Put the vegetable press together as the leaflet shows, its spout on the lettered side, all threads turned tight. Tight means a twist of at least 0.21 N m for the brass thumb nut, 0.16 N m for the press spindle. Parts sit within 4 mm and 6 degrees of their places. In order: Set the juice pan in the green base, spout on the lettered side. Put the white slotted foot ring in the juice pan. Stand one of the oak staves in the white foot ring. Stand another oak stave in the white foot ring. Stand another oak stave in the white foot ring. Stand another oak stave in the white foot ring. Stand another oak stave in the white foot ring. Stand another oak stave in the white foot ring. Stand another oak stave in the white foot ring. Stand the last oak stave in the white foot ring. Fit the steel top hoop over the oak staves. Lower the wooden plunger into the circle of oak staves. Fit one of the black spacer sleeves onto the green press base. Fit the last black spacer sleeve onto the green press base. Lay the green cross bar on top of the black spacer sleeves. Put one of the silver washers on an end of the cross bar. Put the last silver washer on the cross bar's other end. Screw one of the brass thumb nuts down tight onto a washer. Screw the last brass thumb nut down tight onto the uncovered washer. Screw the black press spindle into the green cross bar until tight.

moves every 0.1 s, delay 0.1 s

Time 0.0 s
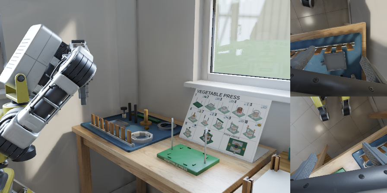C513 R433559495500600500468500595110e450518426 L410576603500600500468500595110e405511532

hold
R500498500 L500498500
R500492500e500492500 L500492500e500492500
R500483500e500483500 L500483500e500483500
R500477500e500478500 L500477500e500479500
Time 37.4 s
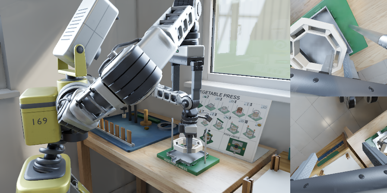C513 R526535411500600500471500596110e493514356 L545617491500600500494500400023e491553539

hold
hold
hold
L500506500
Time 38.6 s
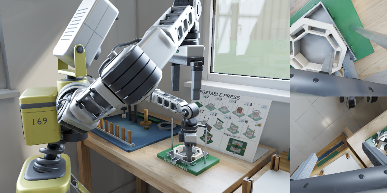C513 R526535411500600500471500596110e493514356 L545626491500600500493500400023e491557538

L500501500
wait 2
L500501500500500500510
L500501500500500500508
hold
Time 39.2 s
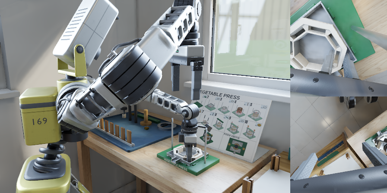C513 R526535411500600500471500596110e493514356 L545627491500600500493500400032e491558537

hold
L500492500
L500480500
L500473500
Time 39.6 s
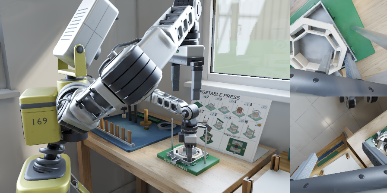C513 R526535411500600500471500596110e493514356 L545626491500600500493500400031e491557538

L500472501
L496474504500501500500
L489478509500504500500
L481482516500507500500
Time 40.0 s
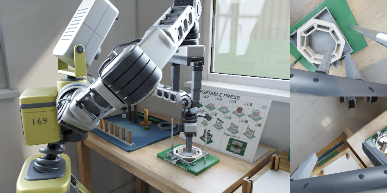C513 R526536411500600500471500596110e493514356 L545614492501600500493500400031e491551540

L473484523500509501500
L467487528500511501500
L463489531500512500500
L461490533500513501500
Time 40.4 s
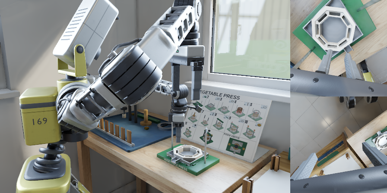C513 R526535411500600500471500596110e493514356 L533606501501600500479500402031e484547555

L461492533500514501500e468492539
L461494533500514501500
L461495534500513501500
L461496534500513501500
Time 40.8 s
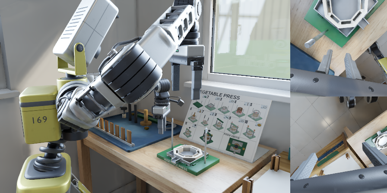C513 R526535411500600500471500596110e493513355 L516602515501600500460500408031e470543572

L461497533500514501500
L461498533500514501500
L461499534500513500500
L461500533501513500500
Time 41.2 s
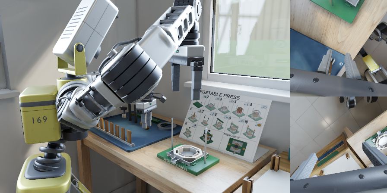C513 R526536411500600500471500596110e493513355 L498601530501600499442500419031e450544584

L463502532501513501500
L467504528500511501500
L473506523500509501500
L482510516500507501500
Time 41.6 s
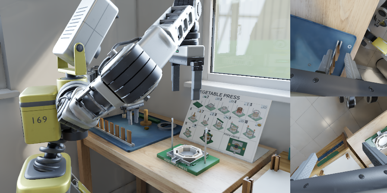C513 R526535411500600500471500596110e493513355 L481601543501600500428500431031e426545590

L491515508
L497513502
L499506500
L500501500
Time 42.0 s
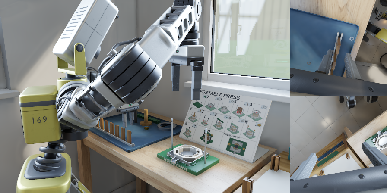C513 R526535411500600500471500596110e493513355 L476607547500600499423500436031e418547590

hold
hold
L502511500500500500491
L503520500
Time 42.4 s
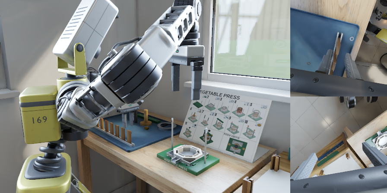C513 R526535411500600500471500596110e493513355 L476607547500600500424500436031e418547590

L502519500
L500513500
L500507500
hold
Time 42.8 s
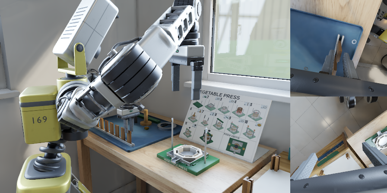C513 R526535411500600500471500596110e493513355 L477615547500600499423500436022e420548590

L500500500
hold
L500500500500500500478
hold
hold
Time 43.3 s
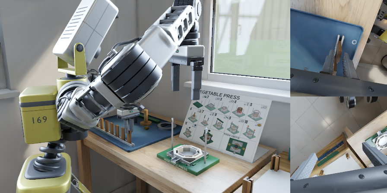C513 R526535411500600500471500596110e493513355 L477615547500600499423500436008e420549590

hold
L500498500
L500489500
L502478499
L507469496
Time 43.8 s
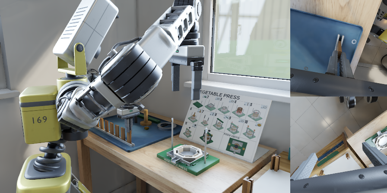C513 R526535411500600500471500596110e493513355 L477613547500600499423500436007e419548590

L514463494
L521460491499499499500
L526460488
L530462485499500499500e536483494
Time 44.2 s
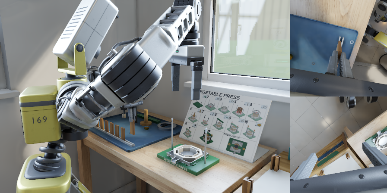C513 R526535411500600500471500596110e493513355 L483597545501600499424500435007e425545590

L534464484499500499500
L536467483498500499500
L538470482498500498500
L540473482
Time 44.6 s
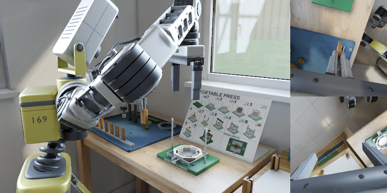C513 R526535411500600500471500596110e493513355 L498581538502600497424499435007e442538586

L541476481499500498500
L543480480498500498500
L544483480498499498500
L545488479498499498500
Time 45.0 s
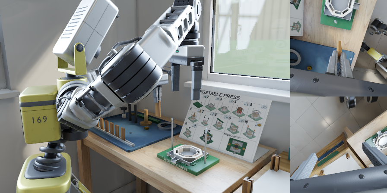C513 R526535411500600500471500596110e493513355 L516570530504600495424500435007e460532578

L546494478498500497500
L546504479498500497500
L545514480
L540525483499500498500
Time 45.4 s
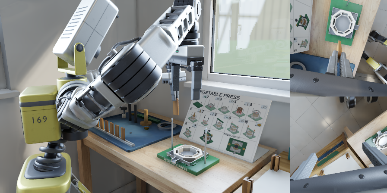C513 R526535411500600500471500596110e493513355 L536567521507599491425499434007e475531565

L534535486499500498500
L525543490499499498500
L516548493
L509547497
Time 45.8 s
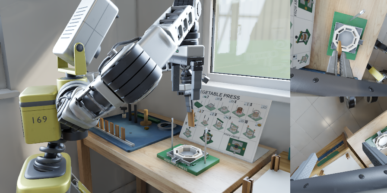C513 R526535411500600500471500596110e493513355 L551581514508599490425499434007e484537554

L504542500
L501532501499500499500
L500523501
L500513500
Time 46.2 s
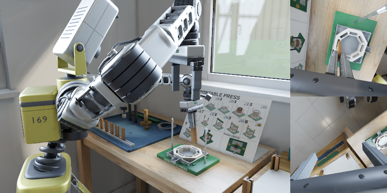C513 R526535411500600500471500596110e493513355 L554599514509599489425500434007e485546553

hold
hold
hold
L500504500
L500507500501501499500
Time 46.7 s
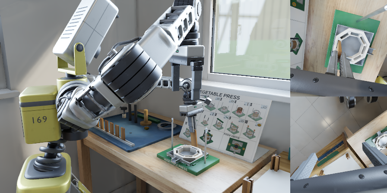C513 R526535411500600500471500596110e493513355 L554602514510599489425500434007e485548554

L500508500
L500505500500500500500
L499503501
L499502501
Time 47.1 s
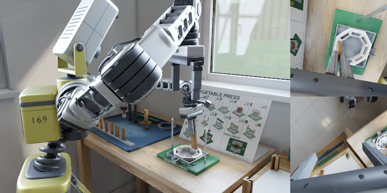C513 R526535411500600500471500596110e493513355 L554605514510599490425501434007e485549554

L500503500502500501500
L501503498504500503500
L503504497505500505500
L503505496506500505500
